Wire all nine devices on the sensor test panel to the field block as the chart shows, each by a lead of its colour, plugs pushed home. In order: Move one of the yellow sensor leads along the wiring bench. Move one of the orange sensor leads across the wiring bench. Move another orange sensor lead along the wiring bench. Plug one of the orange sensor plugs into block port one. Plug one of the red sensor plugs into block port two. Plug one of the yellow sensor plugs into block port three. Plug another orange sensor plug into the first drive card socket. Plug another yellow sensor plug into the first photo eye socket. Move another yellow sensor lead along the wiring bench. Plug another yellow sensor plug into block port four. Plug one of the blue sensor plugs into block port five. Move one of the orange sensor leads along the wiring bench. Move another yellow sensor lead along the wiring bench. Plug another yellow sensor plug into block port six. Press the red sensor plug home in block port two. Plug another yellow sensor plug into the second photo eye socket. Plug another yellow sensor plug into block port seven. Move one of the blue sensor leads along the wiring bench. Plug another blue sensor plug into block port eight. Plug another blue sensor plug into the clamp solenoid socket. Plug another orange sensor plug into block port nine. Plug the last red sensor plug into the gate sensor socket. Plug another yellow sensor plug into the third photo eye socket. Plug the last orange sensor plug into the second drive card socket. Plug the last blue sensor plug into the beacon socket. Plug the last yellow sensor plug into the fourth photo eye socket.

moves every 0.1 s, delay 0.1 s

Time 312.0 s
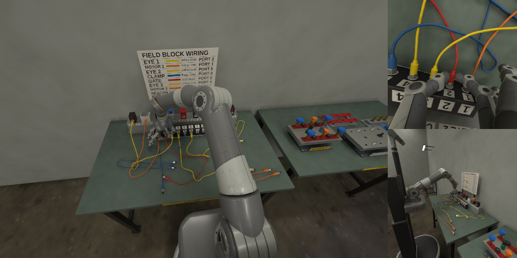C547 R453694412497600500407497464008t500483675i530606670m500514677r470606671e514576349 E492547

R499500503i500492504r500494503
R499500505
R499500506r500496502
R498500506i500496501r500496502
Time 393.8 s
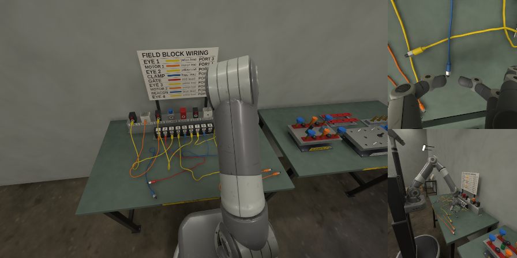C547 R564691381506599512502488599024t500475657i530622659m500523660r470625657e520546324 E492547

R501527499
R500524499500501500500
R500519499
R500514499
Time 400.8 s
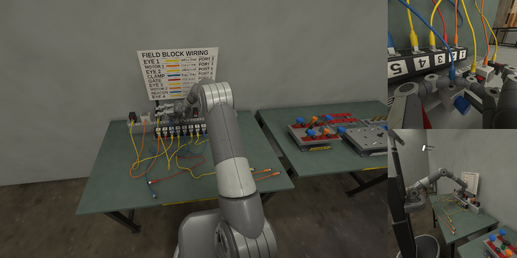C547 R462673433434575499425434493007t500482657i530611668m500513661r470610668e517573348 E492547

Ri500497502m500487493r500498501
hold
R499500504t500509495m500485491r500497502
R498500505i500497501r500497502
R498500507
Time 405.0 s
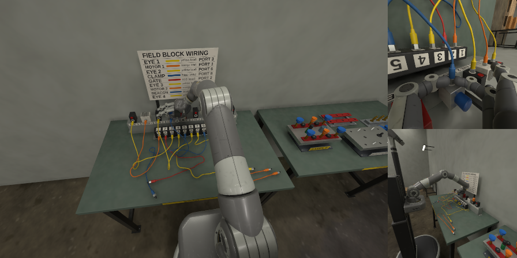C547 R462673436435576494424435497006t500483657i530595676m500512661r470595676e517579352 E492547

R500500505e497513506
R500500501
R501500495
R502500490
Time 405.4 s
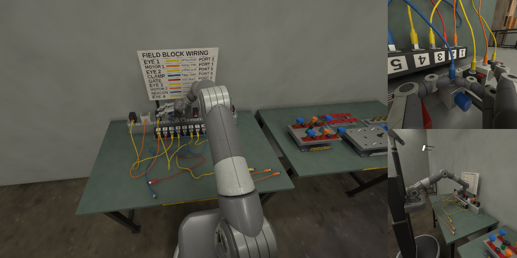C547 R462673434435576493425435495006t500483657i530595676m500513661r470595676e517577350 E492547

R502500487
R502500488
R500499493499497500500
R499500497
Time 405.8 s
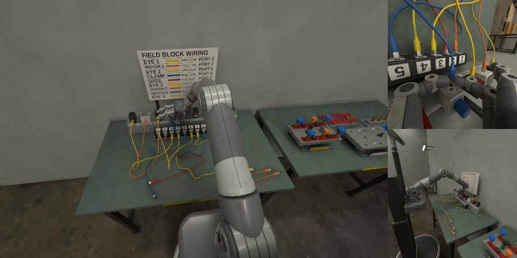C547 R463673429435575489425434492006t500483657i530595676m500513661r470595676e517575349 E492547

hold
R501499500
R501499500
hold
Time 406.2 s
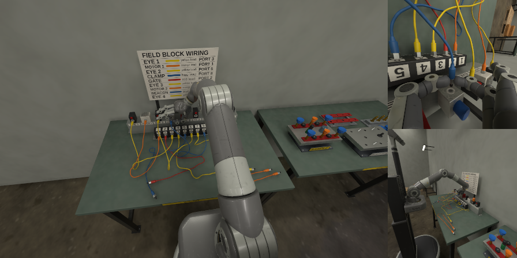C547 R463673429435576489425435492006t500483657i530595676m500513661r470595676e517576350 E492547

R500500499500501500500
R501499494501501499500
R503499488
R505499477502501498500
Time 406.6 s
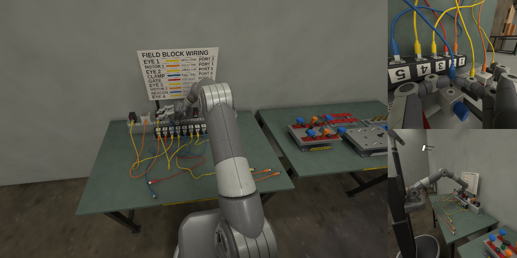C547 R463673426436576490424435492006t500483657i530595676m500513661r470595676e517572348 E492547

R506499469503502496500
R507497462503502495500e495464471
R509497460503502495500e496464468
R515499462503504495500e500467468
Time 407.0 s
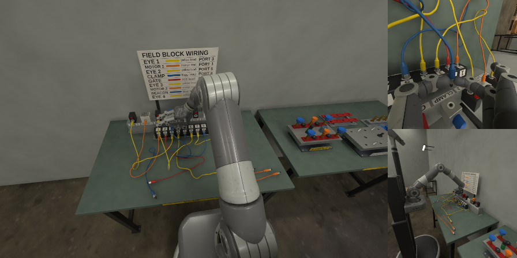C547 R467672411441580496420441492006t500483657i530595676m500513661r470595676e517557335 E492547

R521501465502506494500
R532502471501509494500
R541504477501512494500
R550506481500514493500
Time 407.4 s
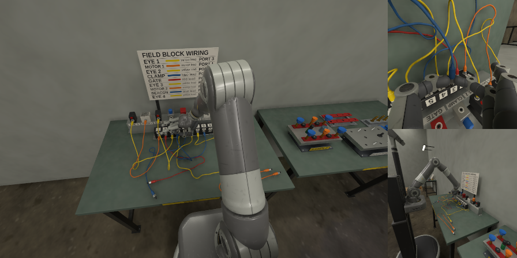C547 R478673399447584505415447500006t500483657i530595676m500513661r470595676e518547326 E492547

R554506483499515493500
R554506483498515493500
R554507483498516493500
R554507484498516493500e505491487
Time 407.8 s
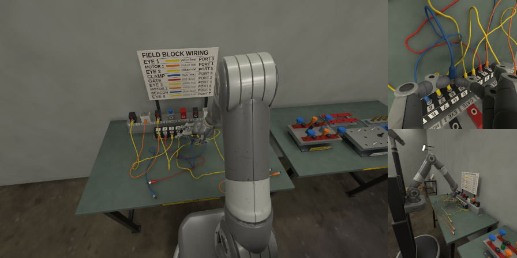C547 R505676390460590517413456524006t500483657i530595676m500513661r470595676e525539315 E492547

R554508484498515493500e504494491
R553510486497515494500e505497495
R552513489497516494500
R549517493496516494500
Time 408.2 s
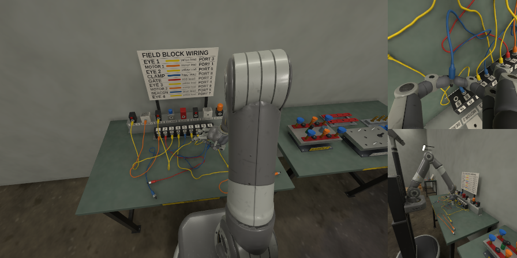C547 R529681384472594522418465546006t500483657i530595676m500512661r470595676e528537313 E492547

R546521495496515494500
R545524497496515494500
R543524498496515494500
R537524499496512495500
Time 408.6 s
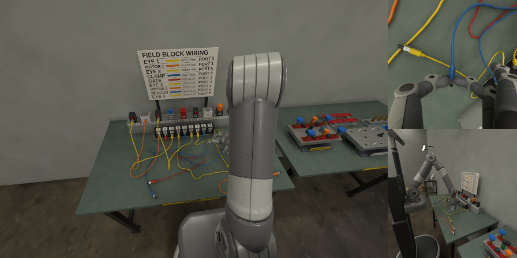C547 R549691382485597521430475566006t500483657i530595676m500513661r470595676e530542321 E492547

R529524500496509495500e497517524
R519522500497506496500e494516521
R510518500498503496500e495514516
R505513500498501497500
